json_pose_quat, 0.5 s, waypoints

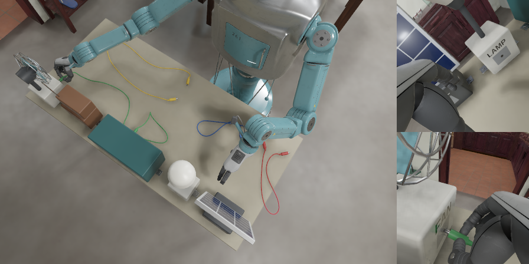R 673 -606 788, 53 -3 -85, -5 -100 0, 1, tips 18 34 107, 19 56 108, 7 45 63. L 601 218 871, 0 0 -100, -100 0 0, 96, tips 15 12 123, 21 -106 124, 4 -106 125. Base. Camera 852 237 1841, -29 -18 -94, -57 82 1
{"right": {"position": [0.673, -0.606, 0.788], "rotation": [0.008, 0.961, -0.026, 0.276], "gripper": 0.001, "thumb": [0.018, 0.034, 0.107], "index": [0.019, 0.056, 0.108], "middle": [0.007, 0.045, 0.063]}, "left": {"position": [0.601, 0.218, 0.871], "rotation": [0.000, 0.707, -0.707, 0.000], "gripper": 0.096, "thumb": [0.015, 0.012, 0.123], "index": [0.021, -0.106, 0.124], "middle": [0.004, -0.106, 0.125]}, "base": [0.000, 0.000, 0.000]}

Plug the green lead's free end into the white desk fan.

{"right": {"position": [0.681, -0.606, 0.791], "rotation": [0.012, 0.960, -0.042, 0.275], "gripper": 0.000, "thumb": [0.019, 0.044, 0.101], "index": [0.021, 0.046, 0.102]}}
